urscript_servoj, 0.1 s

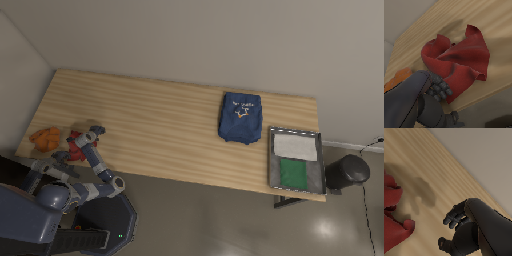R joints 34 31 -70 97 12 -74 30, 506 -71 113, 0 0 -100, 98 21 0, 26, tips 15 27 124, 21 67 125, 4 67 125, -12 68 122, -27 70 109. L joints 22 -26 -33 112 -23 -57 17, 337 120 21, -7 -1 -100, -99 -10 7, 32, tips 15 -23 124, 21 -70 125, 4 -71 125, -13 -70 121, -28 -72 109. Torso joints 681. Base. Camera 34 -773 1460, 42 7 -91, 15 -99 -1
servoj([0.5849, 0.5409, -1.2182, 1.6880, 0.2025, -1.2890, 0.5298]) # right
rq_move(187) # right
set_thumb([0.015, 0.027, 0.124]) # right
set_index([0.021, 0.067, 0.125]) # right
set_middle([0.004, 0.067, 0.125]) # right
set_ring([-0.012, 0.068, 0.122]) # right
set_little([-0.027, 0.070, 0.109]) # right
servoj([0.3823, -0.4614, -0.5747, 1.9541, -0.4022, -1.0026, 0.2936]) # left
rq_move(169) # left
set_thumb([0.015, -0.023, 0.124]) # left
set_index([0.021, -0.070, 0.125]) # left
set_middle([0.004, -0.071, 0.125]) # left
set_ring([-0.013, -0.070, 0.121]) # left
set_little([-0.028, -0.072, 0.109]) # left
set_torso([0.681])
set_base([0.000, 0.000, 0.0000])

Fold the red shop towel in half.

rq_move(188) # right
set_thumb([0.015, 0.026, 0.124]) # right
set_index([0.021, 0.068, 0.125]) # right
servoj([0.3805, -0.4539, -0.5837, 1.9679, -0.4168, -0.9902, 0.3037]) # left
rq_move(178) # left
set_thumb([0.015, -0.026, 0.124]) # left
set_index([0.021, -0.069, 0.125]) # left
set_middle([0.004, -0.070, 0.125]) # left
set_ring([-0.013, -0.068, 0.121]) # left
set_little([-0.028, -0.070, 0.109]) # left
set_base([0.000, 0.000, -0.0002])
